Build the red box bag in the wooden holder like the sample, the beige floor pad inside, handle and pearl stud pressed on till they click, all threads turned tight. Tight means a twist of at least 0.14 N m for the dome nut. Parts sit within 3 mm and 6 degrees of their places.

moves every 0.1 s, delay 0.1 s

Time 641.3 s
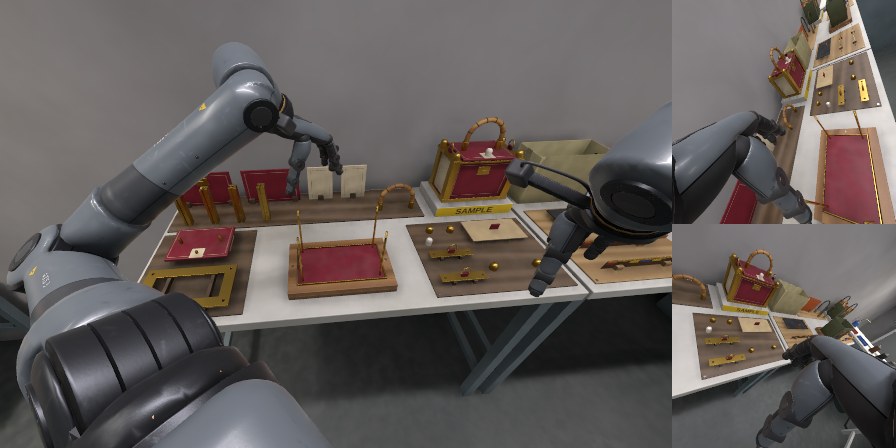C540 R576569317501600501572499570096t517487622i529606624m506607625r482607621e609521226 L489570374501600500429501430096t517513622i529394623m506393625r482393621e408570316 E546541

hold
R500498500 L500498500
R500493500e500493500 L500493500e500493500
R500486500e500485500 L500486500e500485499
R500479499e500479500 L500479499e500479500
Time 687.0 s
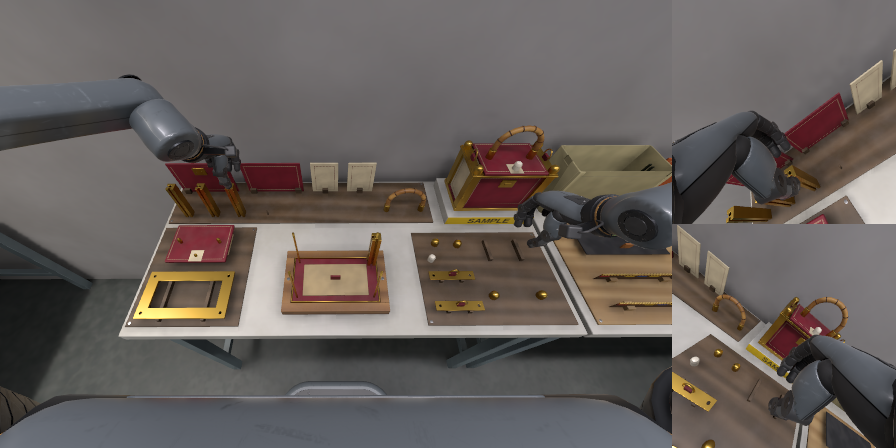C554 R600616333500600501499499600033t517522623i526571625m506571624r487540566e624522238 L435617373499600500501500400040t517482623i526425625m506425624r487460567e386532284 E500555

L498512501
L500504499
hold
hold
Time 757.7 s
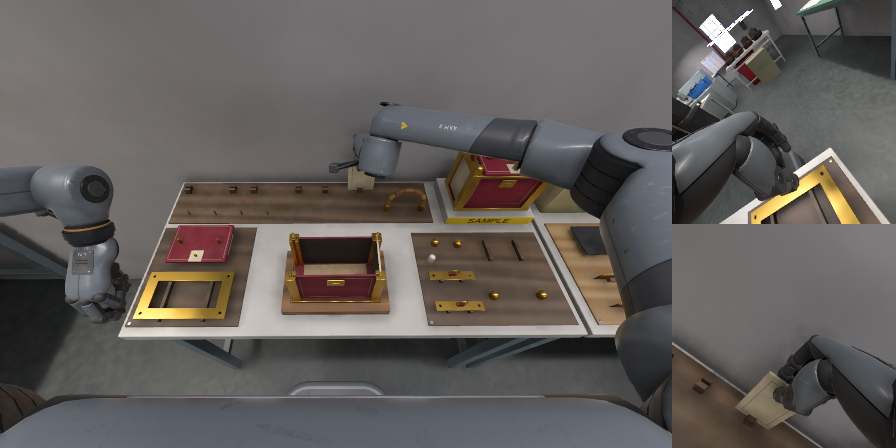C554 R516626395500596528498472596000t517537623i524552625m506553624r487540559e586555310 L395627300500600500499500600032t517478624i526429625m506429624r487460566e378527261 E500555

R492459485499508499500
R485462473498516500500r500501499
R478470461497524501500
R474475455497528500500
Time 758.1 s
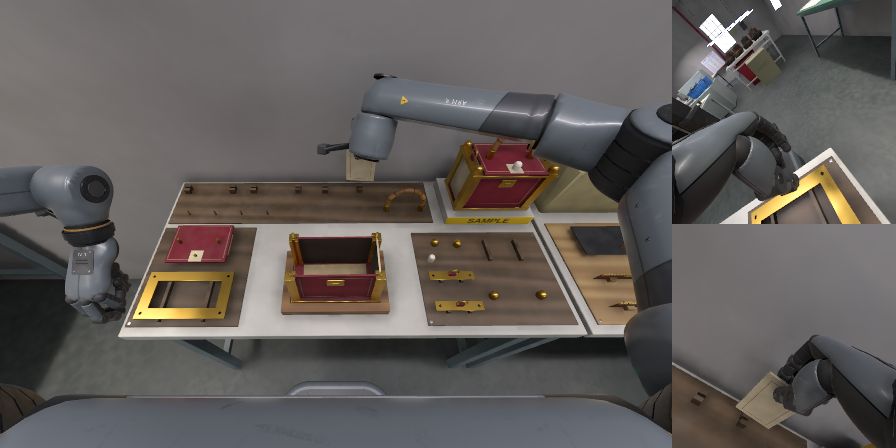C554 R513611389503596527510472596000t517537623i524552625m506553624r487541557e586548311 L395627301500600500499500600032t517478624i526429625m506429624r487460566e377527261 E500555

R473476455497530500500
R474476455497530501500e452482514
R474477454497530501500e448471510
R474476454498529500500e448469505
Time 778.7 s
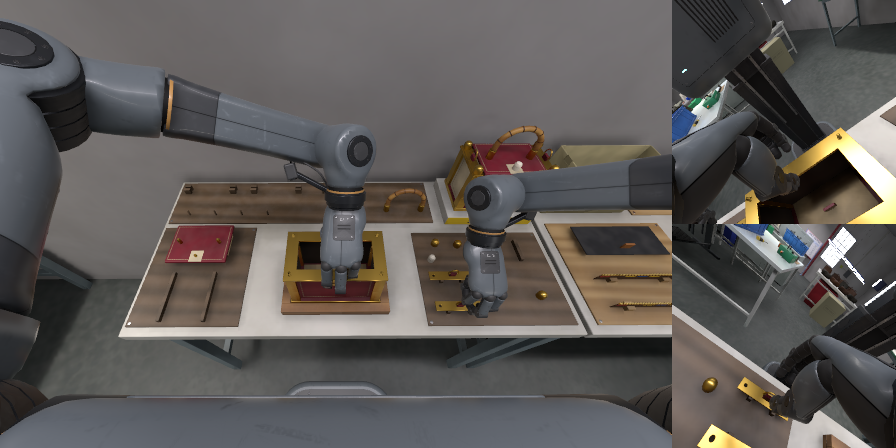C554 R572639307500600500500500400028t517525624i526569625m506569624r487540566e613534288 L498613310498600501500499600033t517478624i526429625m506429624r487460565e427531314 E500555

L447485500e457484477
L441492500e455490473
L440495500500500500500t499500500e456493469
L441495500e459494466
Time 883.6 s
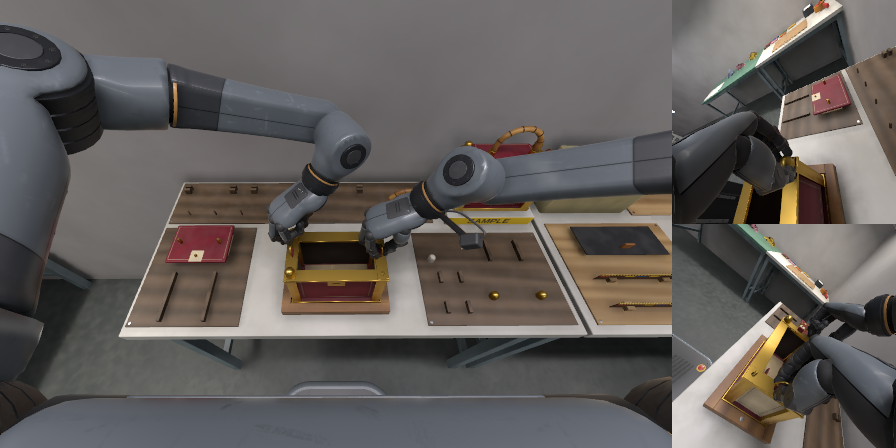C554 R522617322499600501400499500000t516537623i524555625m506552623r486542557e612525287 L478617333500600500591500543011t517467623i525438624m506440624r487460563e430533315 E500555

L500499499500549500500r500500497
L500499499500550500500t502481493r500500497
L499498499501550500500
L499498498501550500500t501483494m500507497r500499498
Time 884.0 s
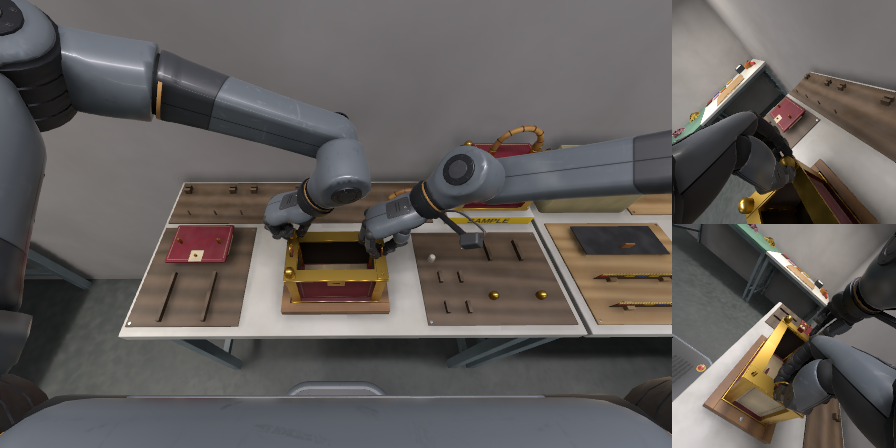C554 R522617322499600501400499500000t516537623i524554625m506552623r486542557e612525287 L478617333500600500596500474011t517466623i525438624m506440624r487460559e429525313 E500555

L499498499500549500500t501484495i499509497m500506497e479477485
L499499499500549500500t501485495r500499499
L499499499500550500500t501486495r500499499
L499498500500550500500i499508498m500505498r500499499
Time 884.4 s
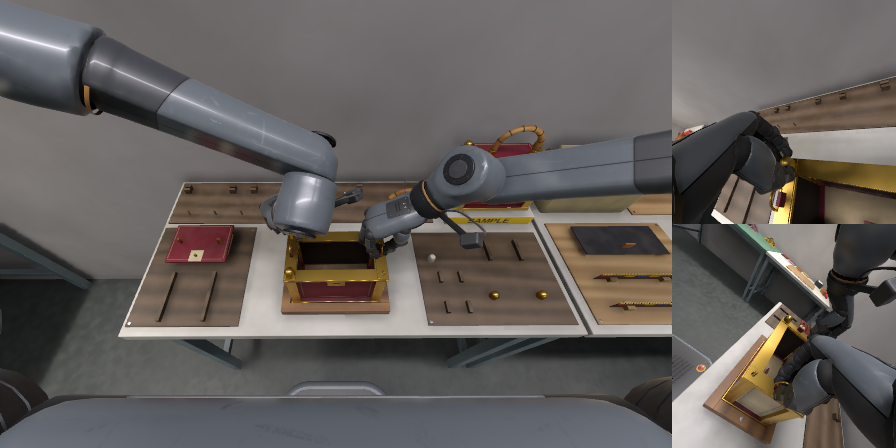C554 R522617322499600501400499500000t516537623i524555625m506552623r486542557e612525287 L478617332500600500553500415011t517467623i525438624m506440624r487459557e420516307 E500555

L499499500500550500500t501487496r500499499
L499499500500550500500e467489471
L499499500500550500500
L499499500499548500500
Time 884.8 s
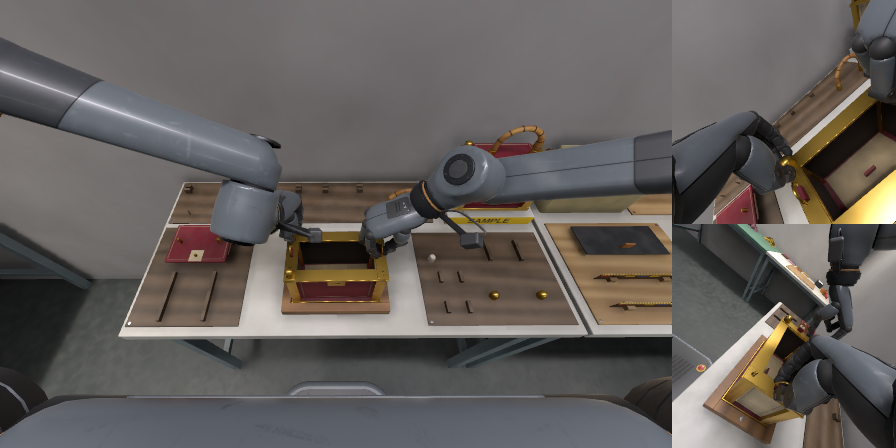C554 R522617322499600501400499500000t516537623i524554625m506552623r486542557e612525287 L478617332499600500481500402011t517466623i525437625m506439624r486457556e406512296 E500555

L499499500499538499500t500489496
L501500499499528498500t500490497
L500500501499519499500t500491497
L500499502500509500500i499508497
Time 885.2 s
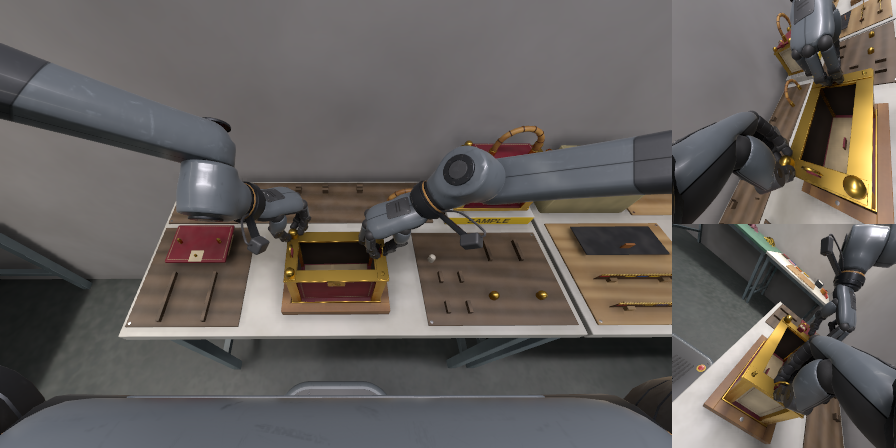C554 R522617322499600501400499500000t516537623i524554625m506552623r486542557e612525287 L477617332498600500429499429011t516466623i525437625m506438625r486457556e407503291 E500555

hold
L499499501t501492498i500506498m500505498
Lt502489497i499507498m500506498
Lt502487496i499509497m500507497
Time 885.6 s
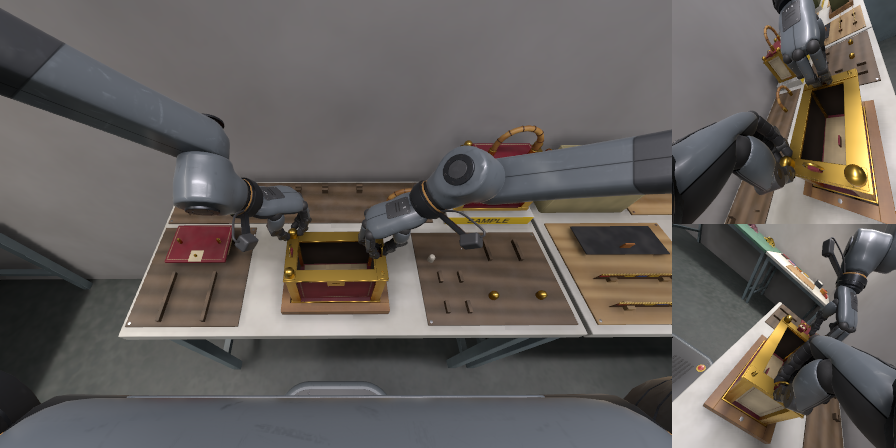C554 R522617322499600501400499500000t516537623i524554625m506552623r486542557e612525287 L477617332498600501424499436012t516466623i525438625m506439625r486457556e415497293 E500555

Lt502489496i499508497m500506497
L501499501500499499500t500496499i500503499m500503499
L501500502500498499500t500501500i500499500m500499500
L502497500500491499500t500501500i500498500m500498500e463526493
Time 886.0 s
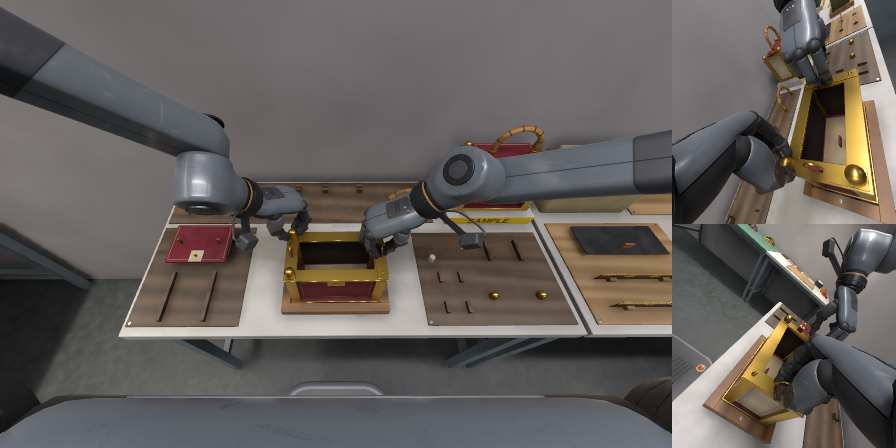C554 R522617322499600501400499500000t516537623i524554625m506552623r486542557e611525287 L477617332499600500424499435012t516467623i525438624m506439624r486457556e415497293 E500555

L501493500500481500500t500501500i500498500m500498500
L498492501500470500500t500501500i500497500m500498500
L499495501500461500500t500503500i500496500m500496500r500500501e490519505
L502497501500454500500t500504500i500497500r500501505e512511519
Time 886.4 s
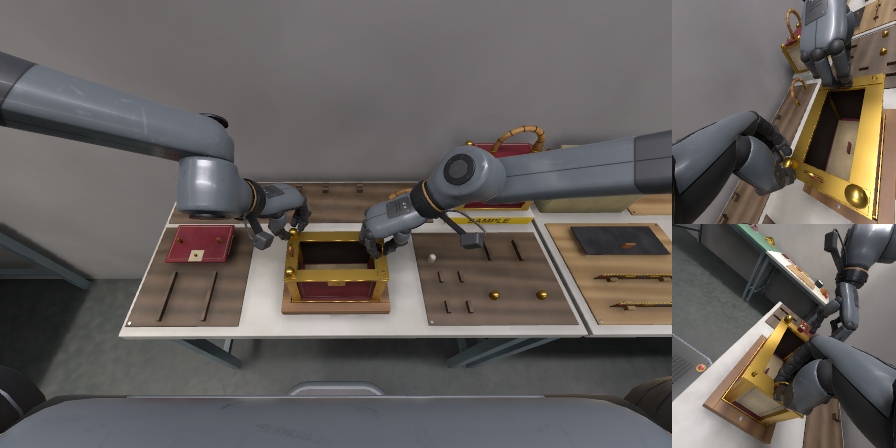C554 R523617322499600501400499500000t516537623i524554625m506552623r486542557e612525287 L478615332499600500443499418017t516469623i525435624m506436625r486457556e401509290 E500555

L503498501500451501500t501504500r500503506
L502500500500450501500r500502507
L501501499500450501500r500501505e540508531
L502502498500450501500r500500504
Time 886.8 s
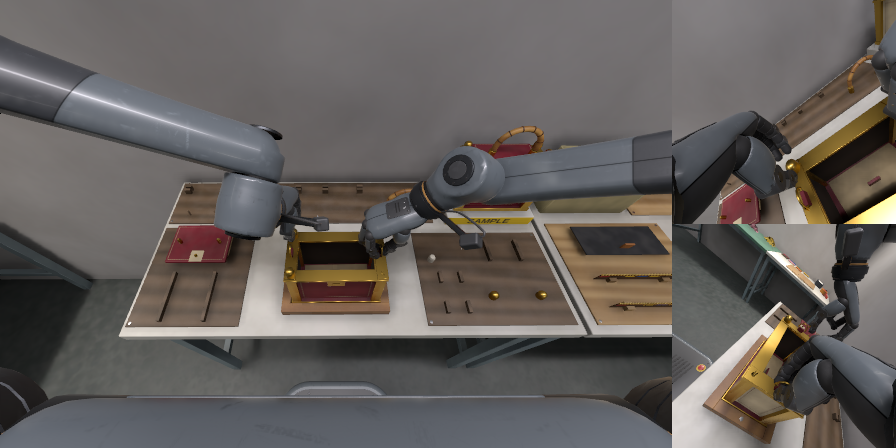C554 R522617322499600501400499500000t516537623i524554625m506552623r486542557e612525288 L477614333500600500511500401024t517473623i525432625m506433625r487460563e408514299 E500555

L502504499500449501500
L502506500499449501500e535516521
L501507500499450500500e531515516
L501506500500450500500e525518513
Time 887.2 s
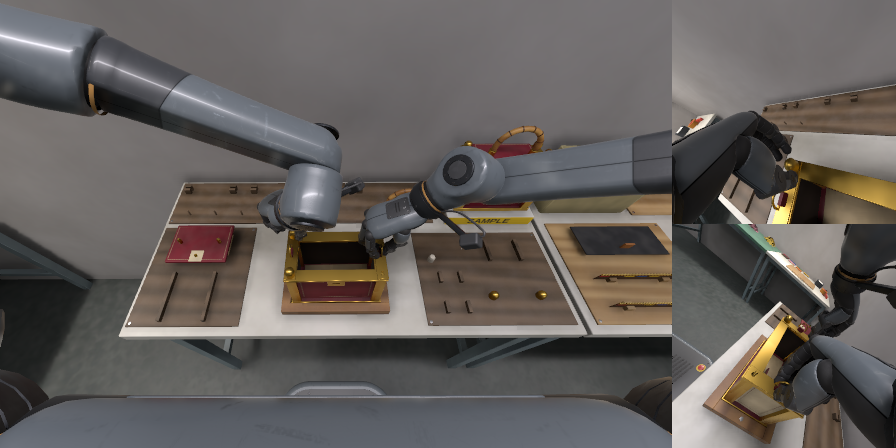C554 R522617322499600501400499500000t516537623i524554625m506552623r486542557e612525287 L478615332500600501576500435025t517473623i525432625m506433625r487460566e423519310 E500555

L501504501500450500500e515520510
L501502501499450500500e508520507
L500501501499450500500
L499501501500454500500
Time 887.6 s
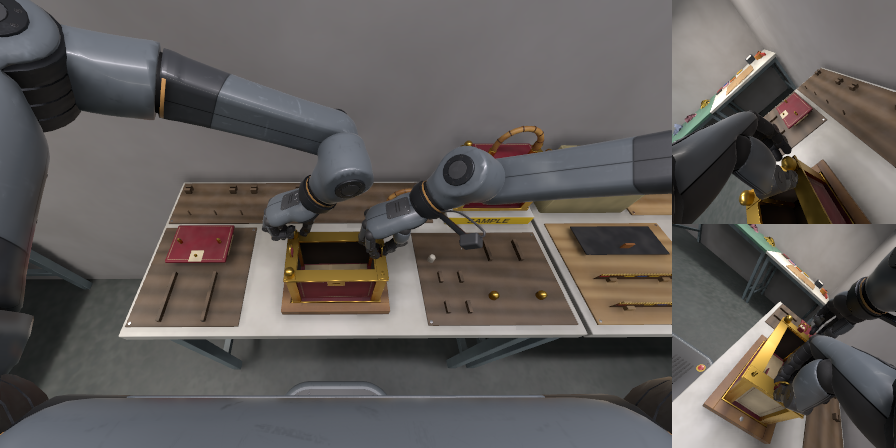C554 R522617322499600501400499500000t516537623i524554625m506552623r486542557e612525287 L478616332500600501600500504025t517473623i525432625m506433625r487460566e431527314 E500555

L500500501500462500500
L500500501500474500500
L500500501500488500500
L500500500500497500500
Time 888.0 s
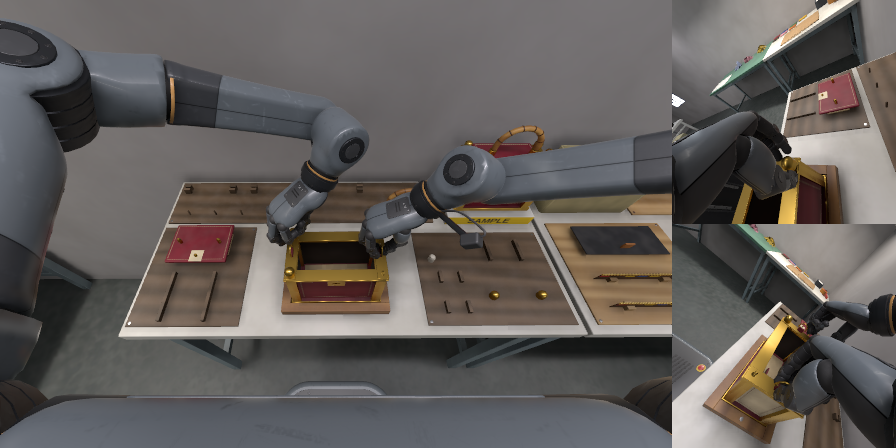C554 R522617322499600501400499500000t516537623i524554625m506552623r486542557e612525287 L478616333500600501582500557025t517473623i525432625m506433625r487460566e429533315 E500555

L500500500
hold
L500501501t500496500i500504500m500505500
L501502501500501500500
L501502501500502500500i500505500m500505500
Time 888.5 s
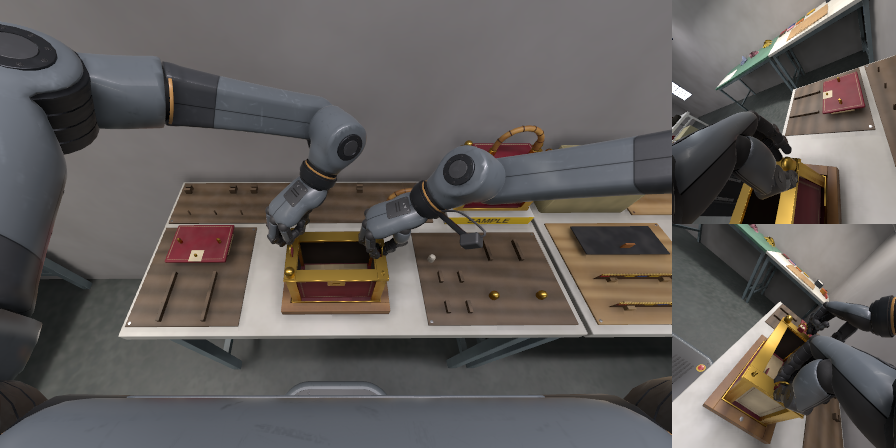C554 R522617322499600501400499500000t516537623i524554625m506552623r486542557e612525287 L478616333500600501580500559023t517473623i525433625m506434625r487460566e429534315 E500555

Lt500497500i500505500m500504500
L500500500500502501500t500497500
Li500502499m500502499
L501501501500506500500t501485495i499508497m500508496r500500498
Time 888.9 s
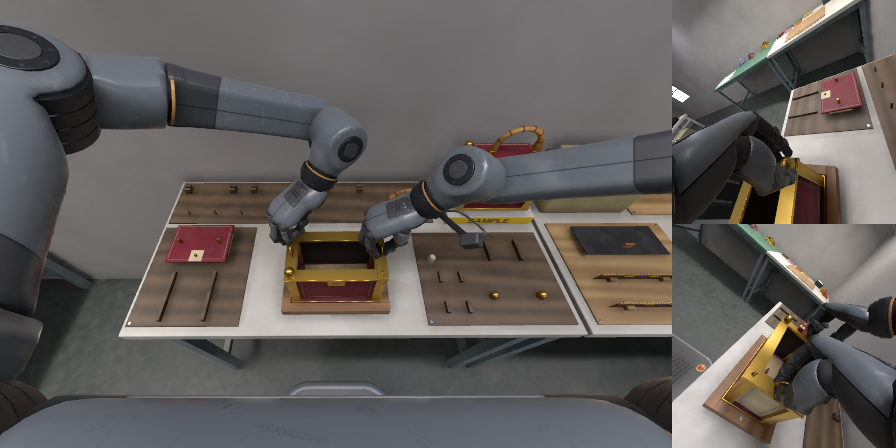C554 R522617322499600501400499500000t516537623i524554625m506552623r486542557e612525287 L478617333499600501582500558015t517469623i525438625m506439625r487460566e429534315 E500555

L501501501500516500500t503474490i499513495m500513494r500500497
L501500500500528500500t503477491i499512496m500511495
L501499499500539500500i499513496m500511495r500500497
L500499499500547500500t502480492i499512496r500500497
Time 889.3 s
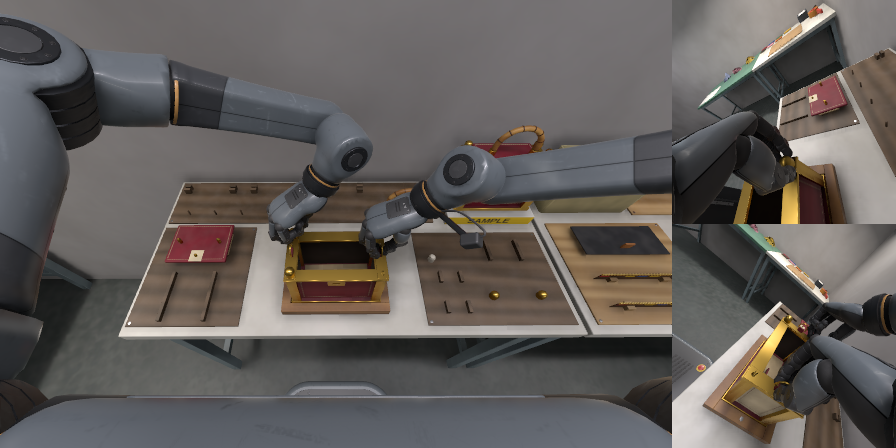C554 R522617322499600501400499500000t516537623i524554625m506552623r486542557e612525287 L478617333499600501593500537010t517466623i525439624m506441624r487460564e431532315 E500555

L500498499500550500500t501482493m500510496r500500497
L500498499500550500500t500483494i499510496m500508496r500500497e492477492
L500498499500549500500t500485495i499510497m500508497
L499498499500549500500t500486496i499509498m500507497r500499497
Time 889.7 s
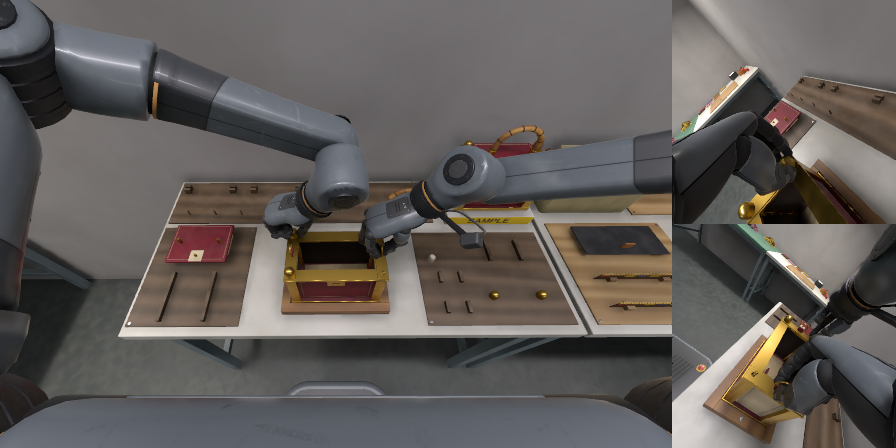C554 R522617322499600501400499500000t516537623i524554625m506552623r486542557e612525287 L478617333500600501594501466011t518467623i525439624m506441624r487460560e429524313 E500555

L499498499500550500500t500487496i499508498
L499498499500550500500t500488496m500506497
L499499499500550500500t500490497i500506498m500505498r500499499e469484478
L499499499500550500500t499491497m500504498
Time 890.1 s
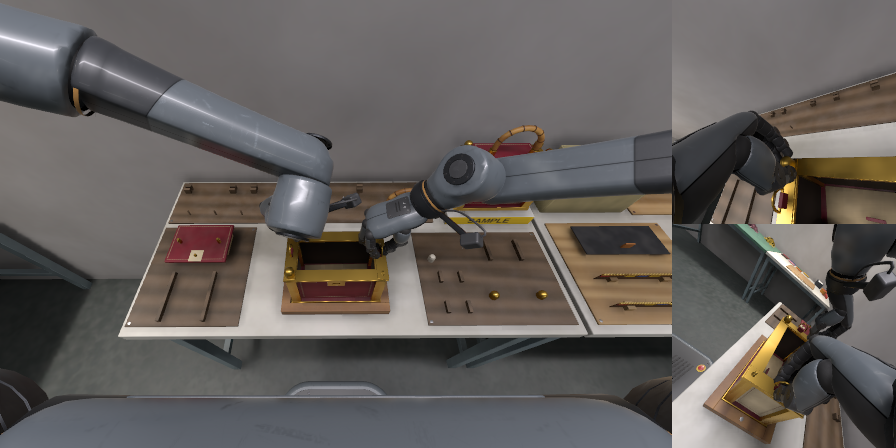C554 R522617322499600501400499500000t516537623i524554625m506552623r486542557e612525287 L478617332500600501546501411011t518467623i525439625m506441624r487459557e419516306 E500555

L499499499499549500500t499492498r500498499
L499499499499549500500e469490471
L499499499499550500500t500491498
L499499499500546499500
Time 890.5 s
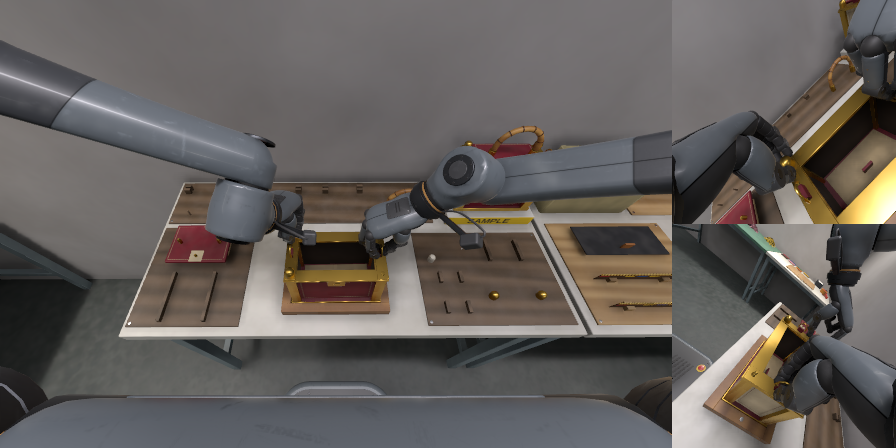C554 R522617322499600501400499500000t516537623i524554625m506552623r486542557e612525287 L478617332498600500474500403012t517467623i525438625m506440625r486457556e405511295 E500555

L500500499499536499500
L500500500499526499500t500494498
Rt508538480m500483489 L500499502500513499500
Lt500495498
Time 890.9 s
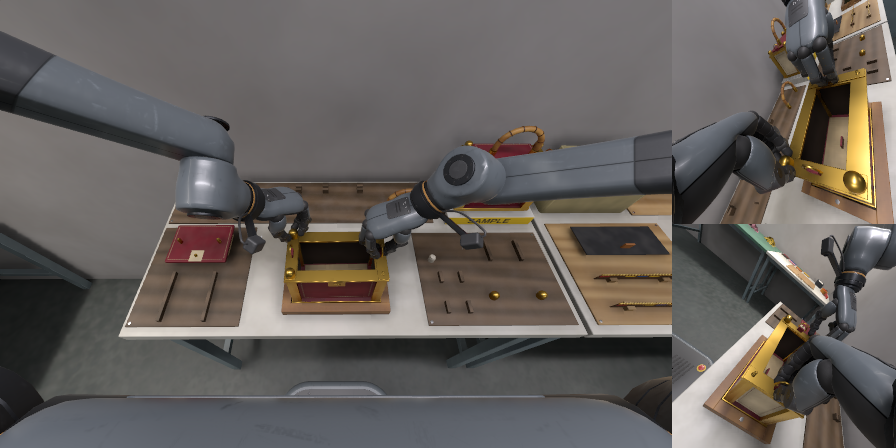C554 R522617322499600501400499500000t516537623i524554625m506552623r486542557e612525287 L477617332498600500426499433012t516466623i525438625m506438625r486457556e412500292 E500555

hold
L499499501t501492498m500507498
L500499501500499500500t501490497i499508498m500508497
Li499508497
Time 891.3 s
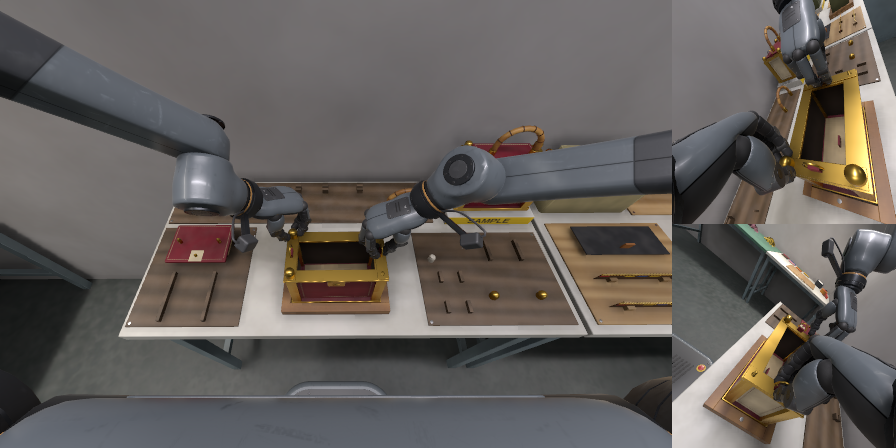C554 R522617322499600501400499500000t516537623i524554625m506552623r486542557e612525287 L477617332499600501424499435012t517467623i525438625m506439625r486457556e415498292 E500555

hold
Lt501491498i499507498m500507497
L500499502t500496499i500504499m500503498
L500500503499498499500t500501500i500501500m500501500
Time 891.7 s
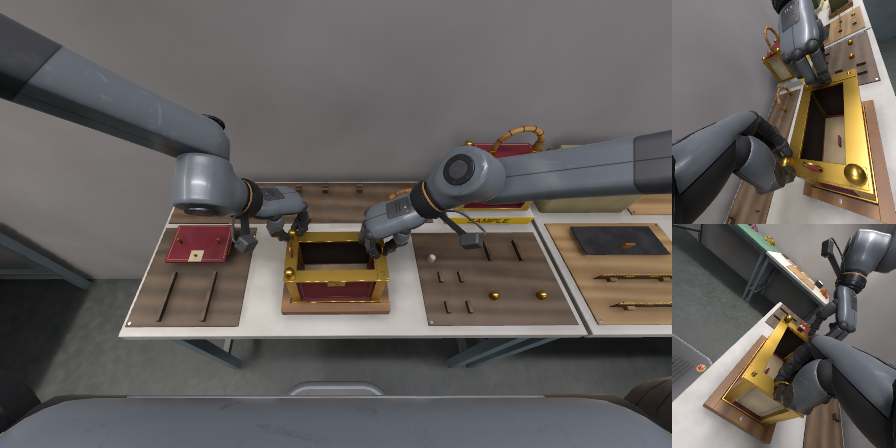C554 R522617322499600501400499500000t516537623i524554625m506552623r486542557e612525287 L477617332498600501423500436011t517467623i525438625m506439625r486457556e414498292 E500555

L501498502499492499500i500499500m500499500e481513497
L501494501499483500500t500501500i500498500m500498500
L499492501499472500500t500501500i500497500m500498500
L498494501500460501500t500502500i500497500m500498500e482525502
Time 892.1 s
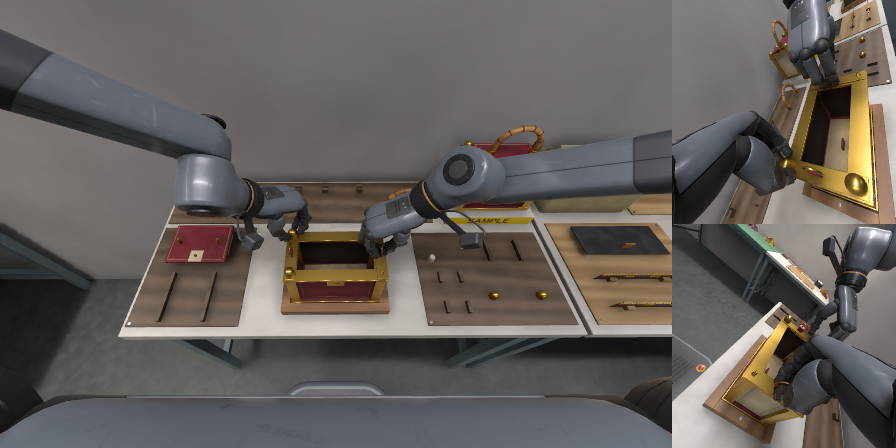C554 R522617322499600501400499500000t516537623i524555625m506552623r486542557e611525287 L477616332499600500432499427015t517469623i525437625m506437626r486457556e406503291 E500555

L501496501501452501500t500504500i500496500m500495499r500502504e506515516
L503498501501450500500m500496499r500501505e523509526
L503500500500450500500t500503500r500501505
L502500499500449501500r500501505
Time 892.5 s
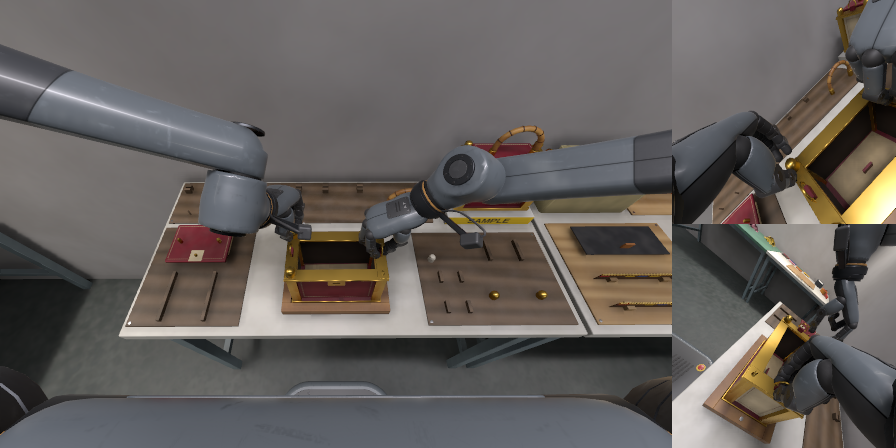C554 R522617322499600501400499500000t516537623i524555625m506552623r486542557e612525288 L477614333500600500490500401023t516472623i525433625m506433625r487458559e405511296 E500555

L501501499500449501500r500501505
L502504499500450501500r500501504e539514525
L502506500499450501500e536516521
L502507500499450501500e532515517
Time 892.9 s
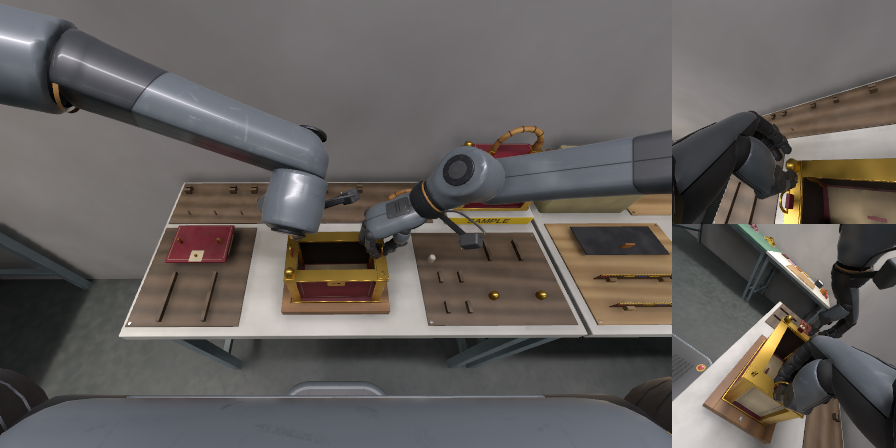C554 R522617322499600501400499500000t516537623i524554625m506552623r486542557e612525287 L478614332500600501560500420025t516473623i525432625m506432625r487459565e420516307 E500555

L501506500499450500500r500500501e525517513
L500504501500450500500e516519510
L500503501500450500500e509521508
L500501501500450500500
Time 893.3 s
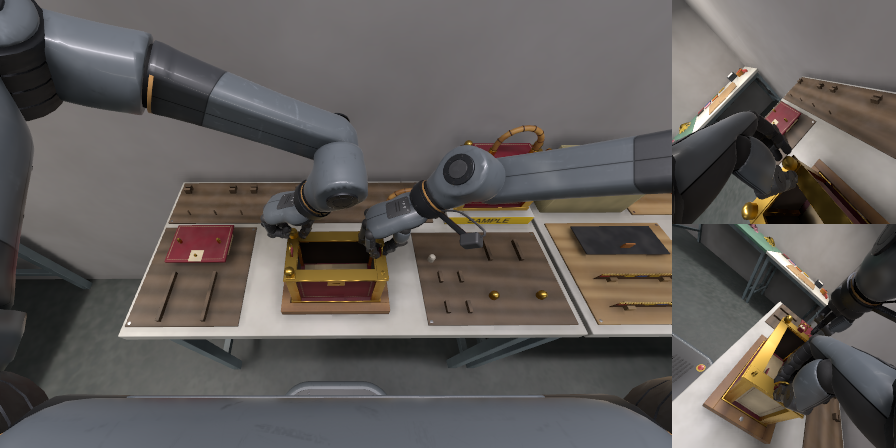C554 R522617322499600501400499500000t516537623i524554625m506552623r486542557e612525287 L478616332500600501599500483025t516473623i525432625m506432625r487460567e430524313 E500555

L500500501500453500500
L500500501500461500500
L500501501500472500500
L500500501500486500500
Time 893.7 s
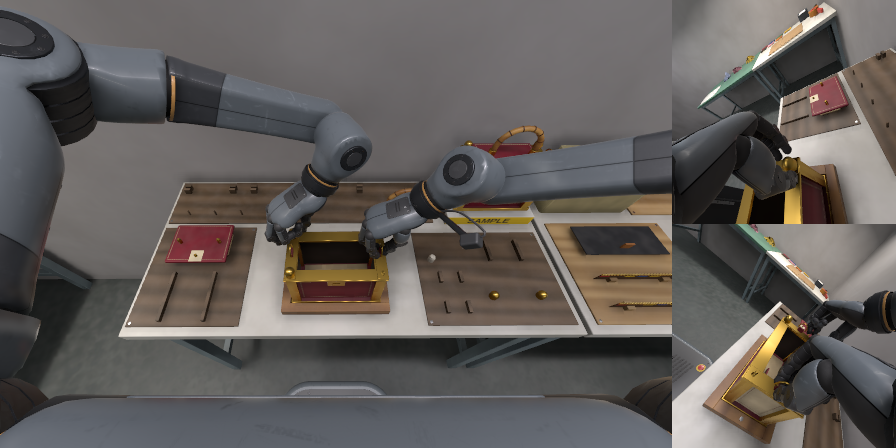C554 R522617322499600501400499500000t516537623i524554625m506552623r486542557e612525287 L478616332500600501587500549025t516473623i525432625m506432625r487460567e430531315 E500555

hold
L501500500
hold
hold
L500501501t500499501i500503500m500502500
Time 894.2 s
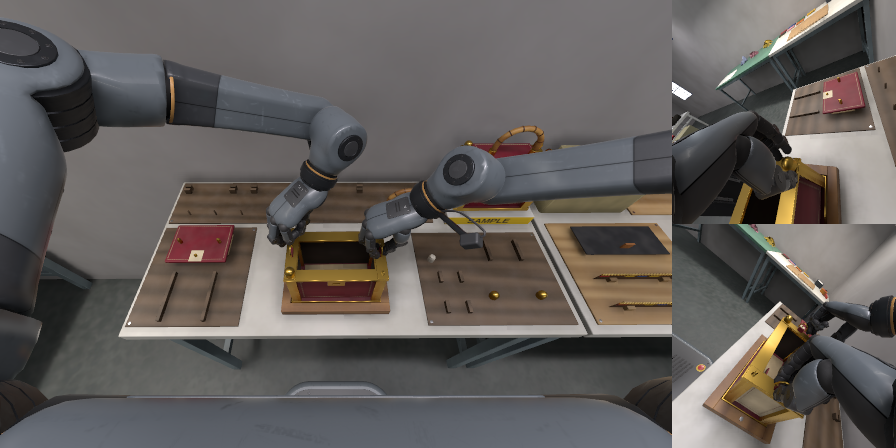C554 R522617322499600501400499500000t516537623i524554625m506552623r486542557e612525287 L478616333500600501580500560025t516473623i525432625m506432625r487460567e429533315 E500555

L500502502499501500500t500496501i499506500m500505500
L500502502499502500500i499506500m500505500
L501501501500502500500t500494500i500505500m500505500
L501500500500502500500t501494498i500504499m500502499
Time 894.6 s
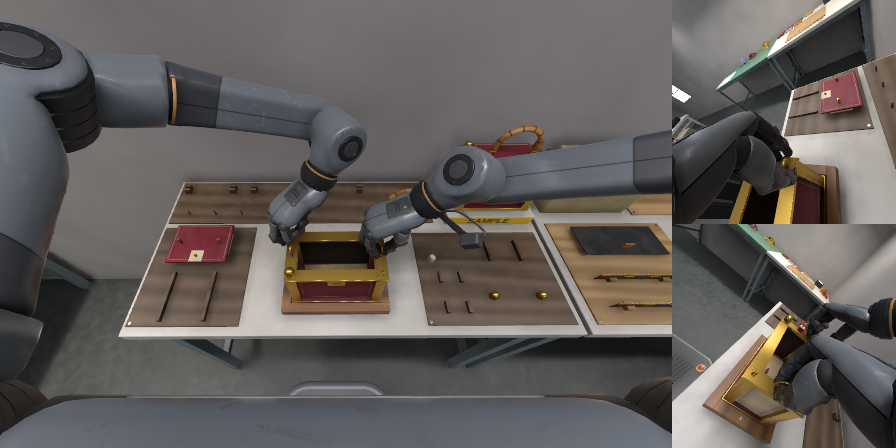C554 R522617322499600501400499500000t516537623i524554625m506552623r486542557e612525287 L478617333500600500581500558017t516470624i525437625m506437625r487460567e430533315 E500555

L501500500500503500500t501489497i499506498m500504498r500500497
L501500500500511500500t500498500i500502499m500503500r500501500
L501499500500522500500t500497499i500504499m500502500
L501499499500535500500t501491497i499506498m500504498r500500499
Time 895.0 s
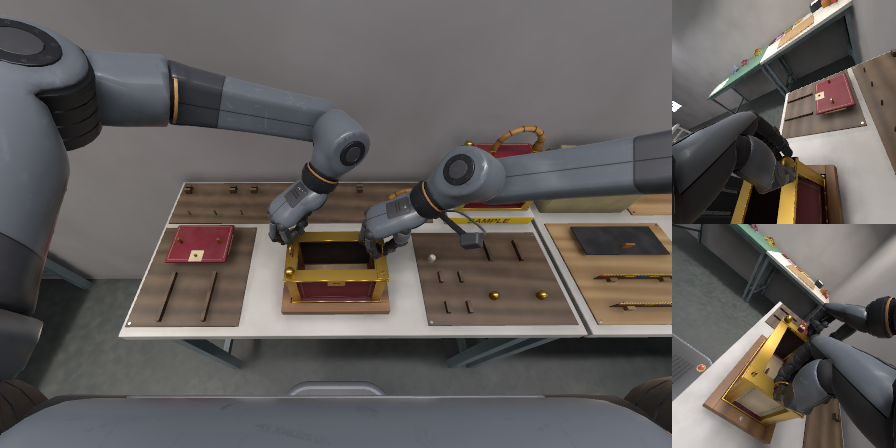C554 R522617322499600501400499500000t516537623i524554625m506552623r486542557e612525287 L478617333500600500588500548013t517468624i525438625m506439625r487460566e430533315 E500555

L501499499500545500500t501487496i499508498m500505498r500500497
L500499499500550500500t501489497m500504498e500478495
L500498499501550500500r500500497
L500498498501550500500r500500497
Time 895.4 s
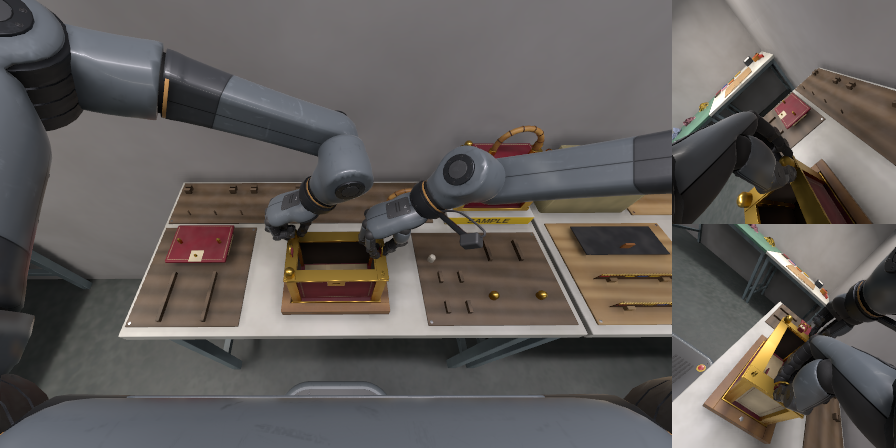C554 R522617322499600501400499500000t516537623i524554625m506552623r486542557e612525287 L478617333500600500599500483012t517467623i525439625m506439624r487460563e431526314 E500555

L499498498500550500500t500490497i499506498r500500497
L499498499500550500500t500491498m500503499r500500497
L499498499500549500500t500492498
L499498499500549500500i500505498m500502499r500499498e470482479
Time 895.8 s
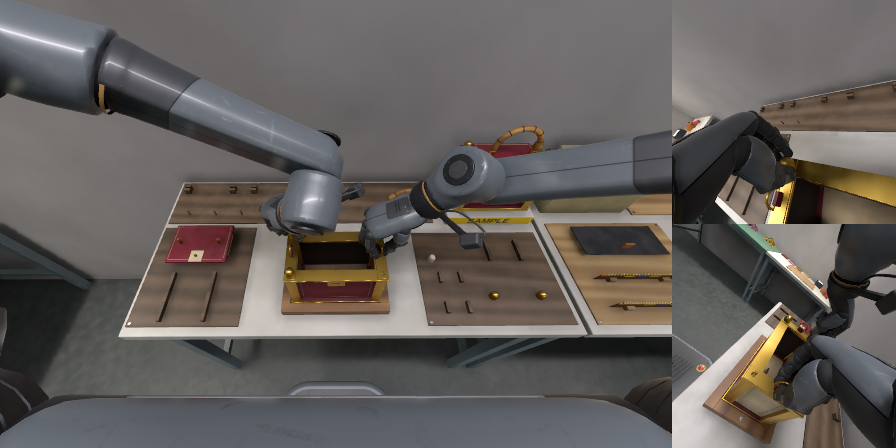C554 R522617322499600501400499500000t516537623i524554625m506552623r486542557e612525287 L478617332500600500561500420012t517467624i525439625m506439624r487460560e424518309 E500555

L499498499500550500500t500493498
L499498499500550500500t500494498i500505499m500502499r500499499
L498499500500550499500r500498499e465489470
L498499500500550499500t499493498i499507498m500503499
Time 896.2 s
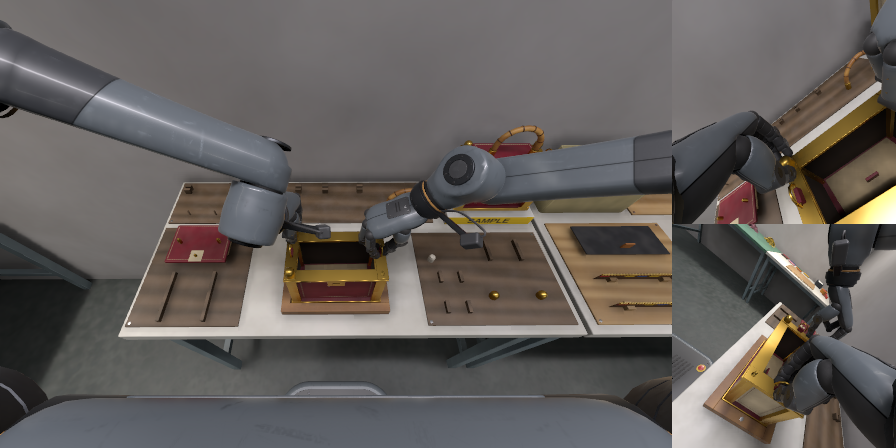C554 R522617322499600501400499500000t516537623i524554625m506552623r486542557e612525287 L478617332499600500490500400013t517467623i525438625m506438625r487459558e410512300 E500555

L499499500499549500500
L500499500499542500500m500504498r500499499
L500499501500532499500t500495498
L499498502500517499500
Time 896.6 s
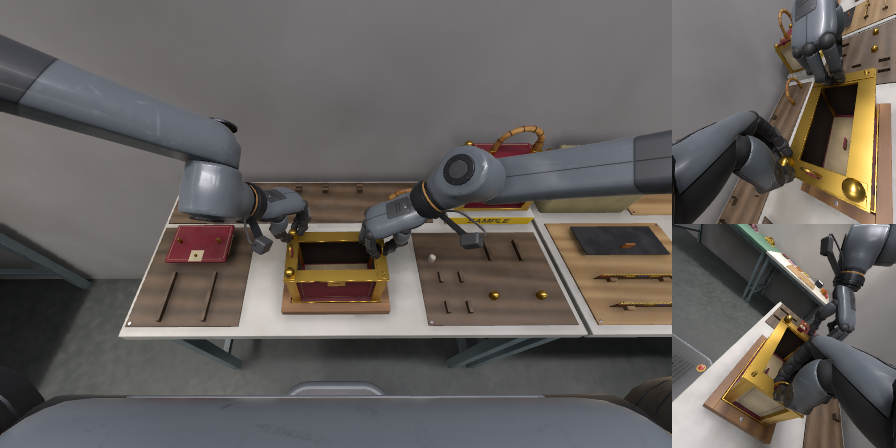C554 R522617322499600501400499500000t516537623i524554625m506552623r486542557e612525287 L477617332498600500430498428012t516466623i525438625m506438625r486457557e407504292 E500555

Lt502493498m500505498
L500498501500499499500t502490497i499508497m500506497
L499499501t502487496i499509497m500507497
hold
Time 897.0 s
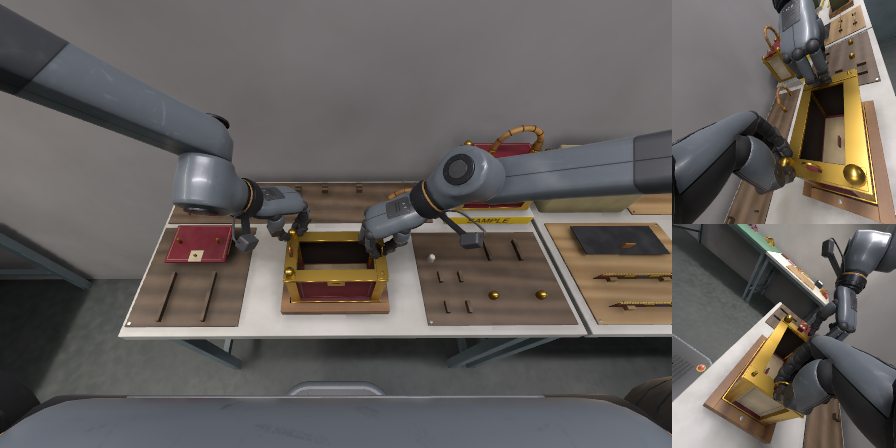C554 R522617322499600501400499500000t516537623i524554625m506552623r486542557e611525287 L477617332499600501424499435012t516466623i525439625m506438624r486457556e416497293 E500555

Lt502486496i499510497m500508497
hold
L500498501
Lt501493498i500505498m500504498
